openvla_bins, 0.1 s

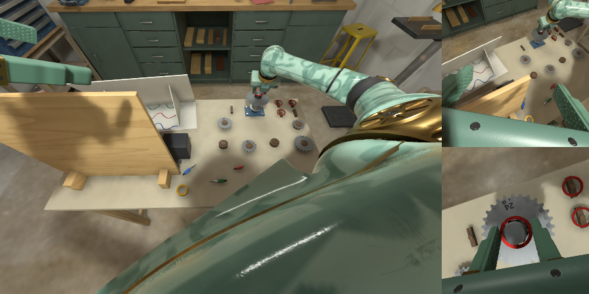R 179 -258 735, 3 13 99, 100 7 -4, 42. L -227 -125 212, 38 -27 88, 80 57 -18, 110. Base. Camera 620, 0 -53 -85

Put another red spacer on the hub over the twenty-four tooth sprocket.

128 129 129 128 128 128 78 128 128 128 128 128 128 255 128 128 128
